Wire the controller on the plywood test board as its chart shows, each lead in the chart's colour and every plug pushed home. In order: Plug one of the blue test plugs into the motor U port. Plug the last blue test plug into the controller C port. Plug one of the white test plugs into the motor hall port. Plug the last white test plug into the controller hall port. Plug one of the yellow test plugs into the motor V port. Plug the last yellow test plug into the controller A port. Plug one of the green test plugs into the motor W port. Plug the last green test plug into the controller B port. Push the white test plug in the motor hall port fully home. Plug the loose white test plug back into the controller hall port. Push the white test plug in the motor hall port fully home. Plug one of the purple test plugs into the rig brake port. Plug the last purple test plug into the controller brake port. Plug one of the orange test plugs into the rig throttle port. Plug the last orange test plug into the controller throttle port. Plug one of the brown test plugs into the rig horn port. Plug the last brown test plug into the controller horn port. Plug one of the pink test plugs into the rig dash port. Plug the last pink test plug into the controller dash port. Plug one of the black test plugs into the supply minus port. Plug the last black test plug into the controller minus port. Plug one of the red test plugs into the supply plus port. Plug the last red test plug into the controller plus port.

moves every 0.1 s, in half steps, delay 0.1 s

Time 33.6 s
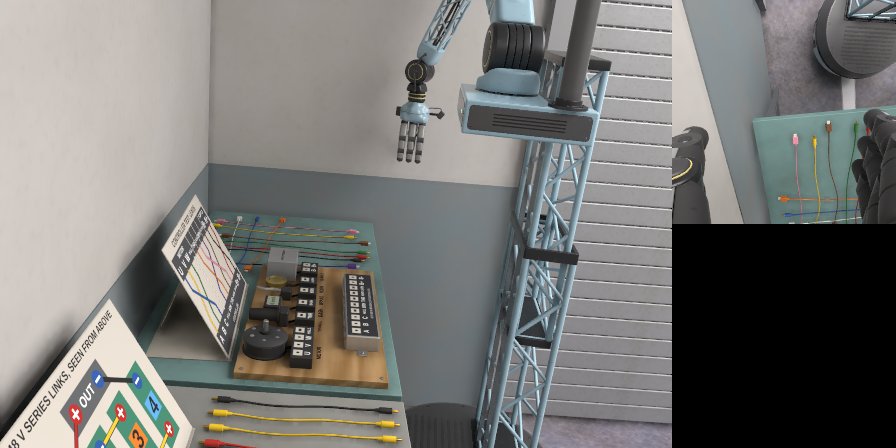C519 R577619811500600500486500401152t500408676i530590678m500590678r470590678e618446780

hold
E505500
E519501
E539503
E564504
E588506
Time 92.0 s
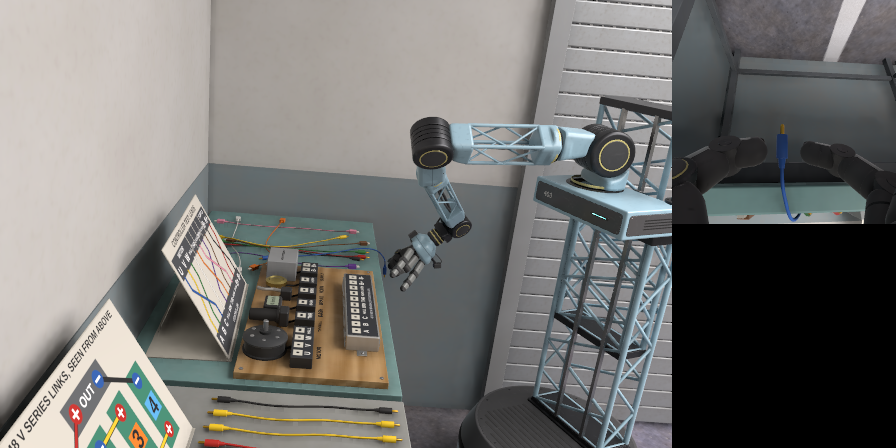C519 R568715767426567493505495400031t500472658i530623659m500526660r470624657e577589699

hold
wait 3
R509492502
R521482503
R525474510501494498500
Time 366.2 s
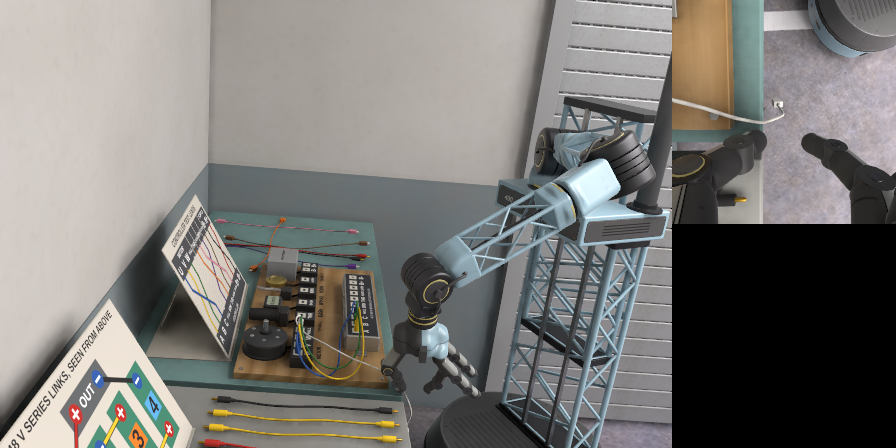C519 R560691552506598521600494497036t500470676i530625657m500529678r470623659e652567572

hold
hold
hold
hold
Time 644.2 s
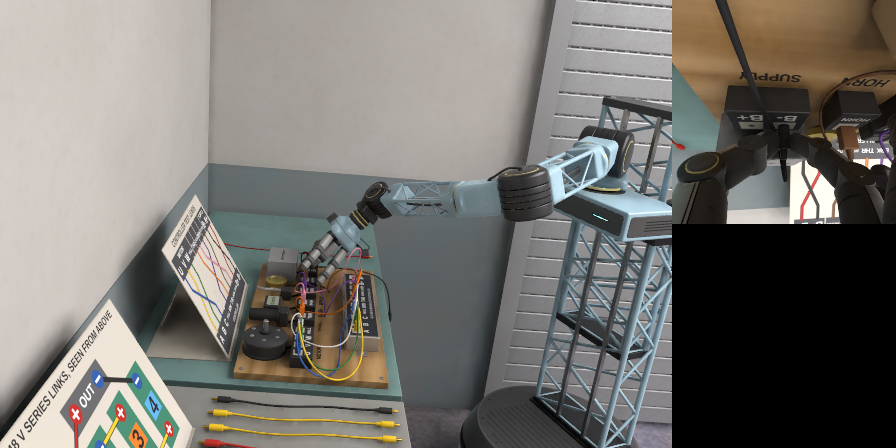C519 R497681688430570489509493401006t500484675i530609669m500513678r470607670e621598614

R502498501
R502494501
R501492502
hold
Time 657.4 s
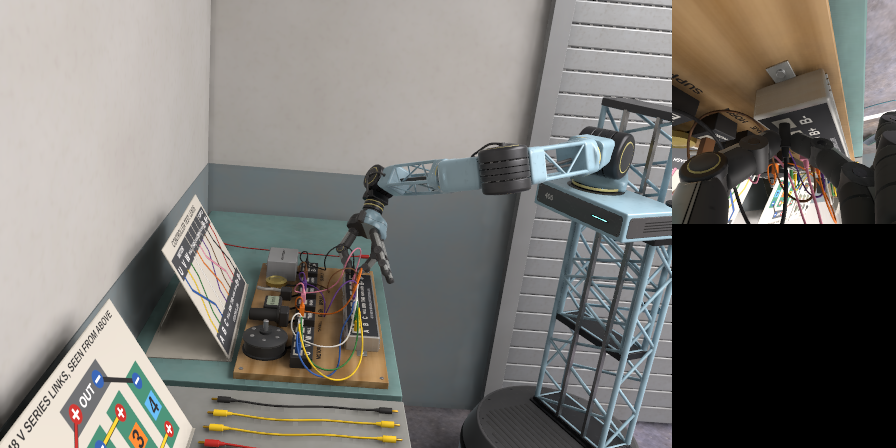C519 R529677674476577441589494455006t500485675i530604673m500515677r470607671e610587625

R500518500
hold
hold
hold
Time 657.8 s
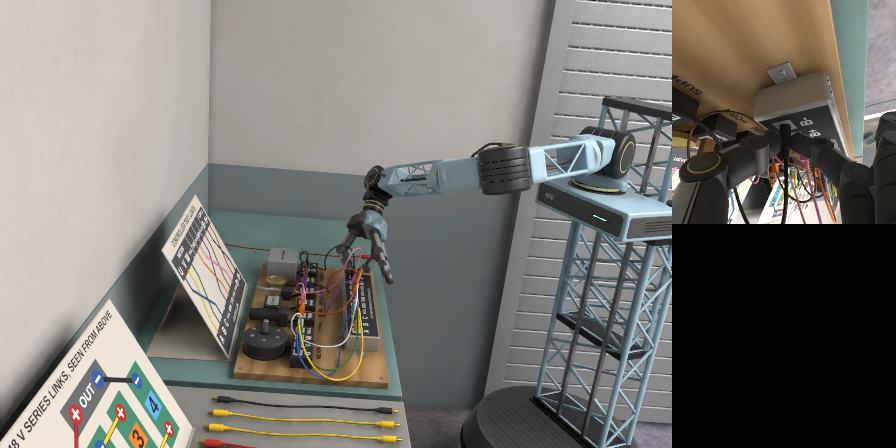C519 R529677674475577441589494455006t500486674i530604673m500515677r470607671e610587625

R502510499t500517493i500504498m500472487e501514496
R501506498t500506498i500501499m500489496r500501500
R501504498t500500499i500499500m500499500
R500502500t500499500i500499501m500501500
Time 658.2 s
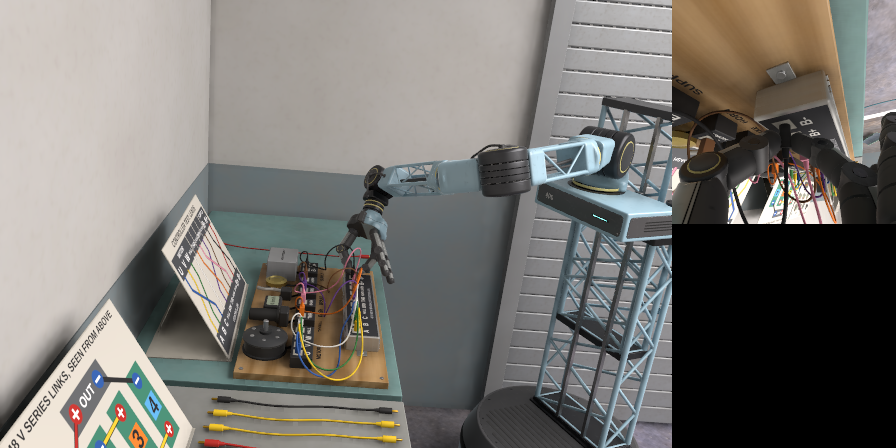C519 R529677674475577441589494455006t500485675i530605672m500515677r470607671e610588625

R500502500
R502500499t500499500r500499501
R503492503t500497500i500502499m500502500r500501500
R504482507t500493500i500507495m500505500r500506496
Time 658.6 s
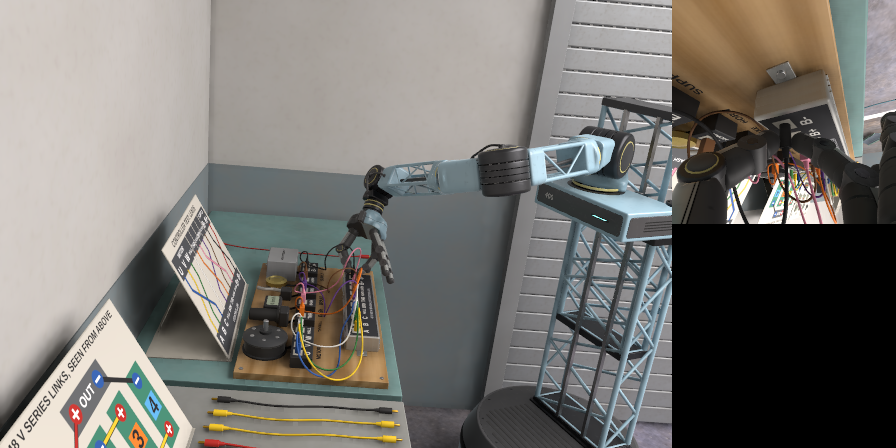C519 R529677674476577441589494455010t500484675i530605673m500517678r470607671e610587625

R506468515t500492500i500510493r500509494
R507454521t500494501i500507495m500503500r500507495e492452510
R513442534502500499500t500497501i500514489r500510492e490428517
R518434547501502498500i500511491r500508493
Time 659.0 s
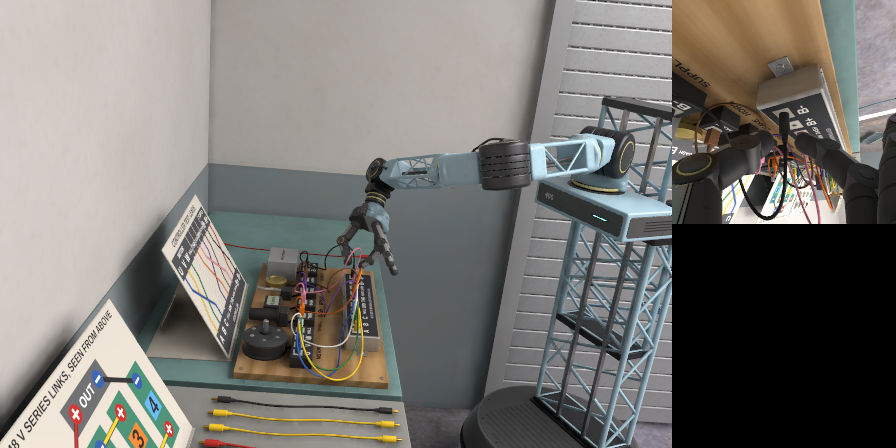C519 R531671677475577441589494454022t500477675i530610669m500522678r470614666e610582626

R524432552504506493500i500508494
R524432552508512490500i500505496r500505496
R522442546508514490500i500505496e503454505
R518454537506510490500i500505495e501442512
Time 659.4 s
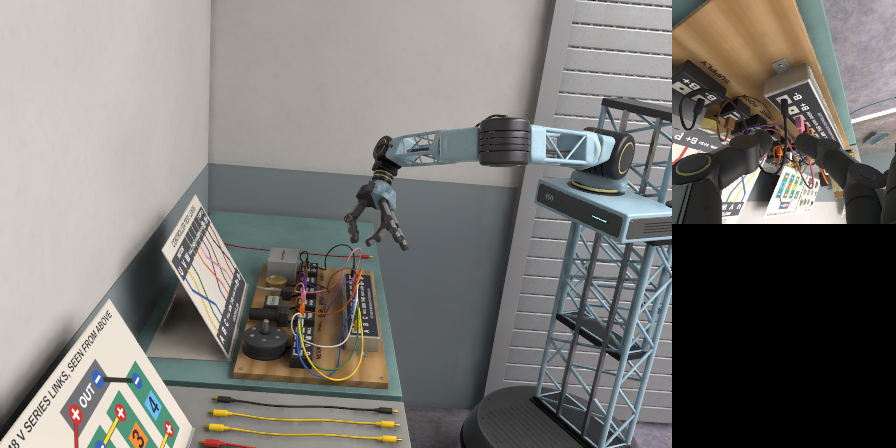C519 R535657687475580445586492450023t500476676i530619662m500522678r470618663e609570629

R510474522504506493500i500505496r500505496e501450512
R504490509r500504496e502476506
Ri500505496r500503497
hold
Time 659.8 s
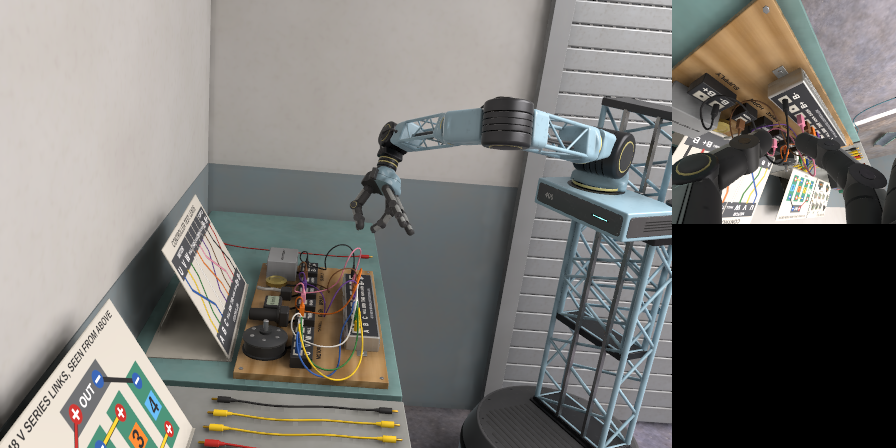C519 R538650693476582449583490445023t500476676i530621660m500522678r470623659e609560631

Ri500502498
hold
R499506504501502498500
R499514513502506491500e494498508
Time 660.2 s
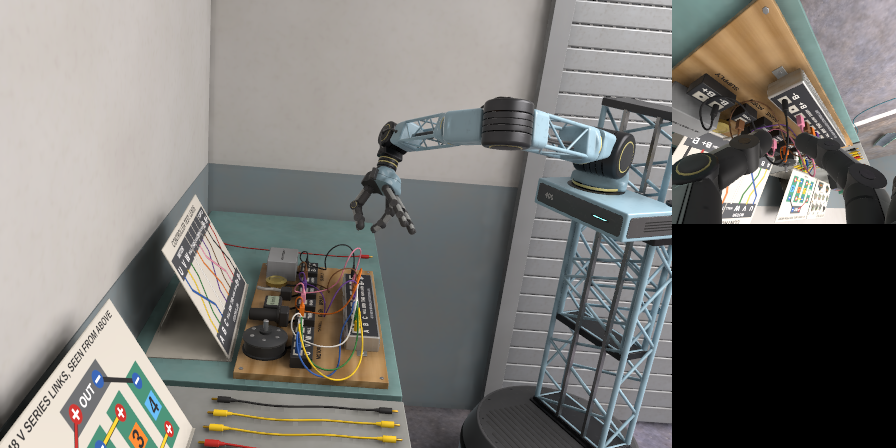C519 R538650693476583449583490445023t500476676i530625657m500522678r470625657e609561631

R501522520503510487500e489494515
R501528527506514482500e487492520
R501534535507518478500e481498523
R502540541509520473500e478498528
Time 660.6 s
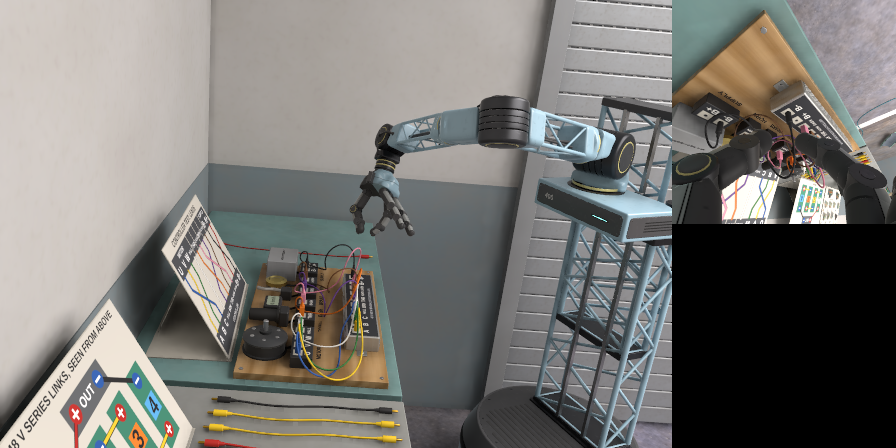C519 R538655697481586452578484439023t500476676i530625657m500522678r470625657e607560634

R502544547511522472500e478496533
R503544553515524471500e477494537
R503544559517526471500e477496537
R500542562520526472500e475498540
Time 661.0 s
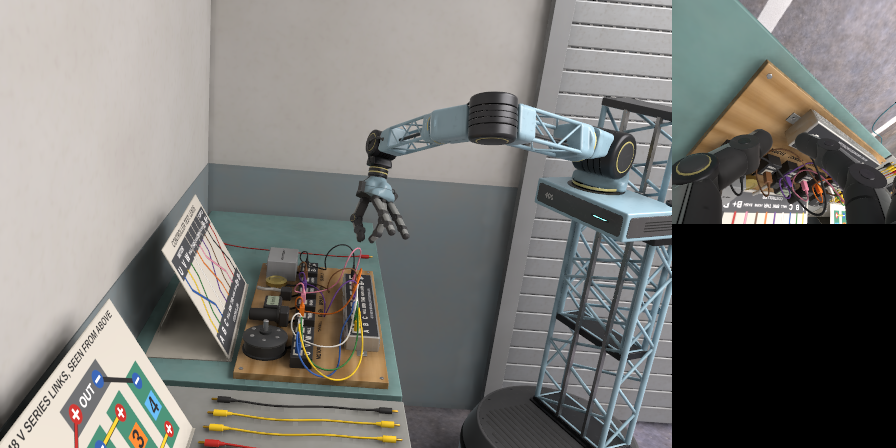C519 R539664707492592461562474426023t500476676i530625657m500522678r470625657e601559641

R498540565520526474500e476496541
R496536565523526476500e476496543
R494534566524526479500e478494543
R490528565525524483500e480494542
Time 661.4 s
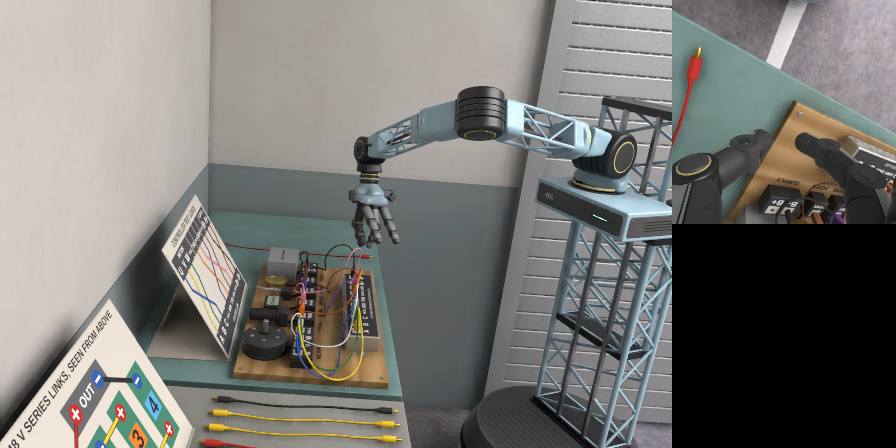C519 R539673721504597475541475412023t500476676i530625657m500522678r470625657e596558651

R488524563524522488500e482492542
R485520560522520490500e485496537
R485514554519518493500e486496535
R483510548517516495500e489496530
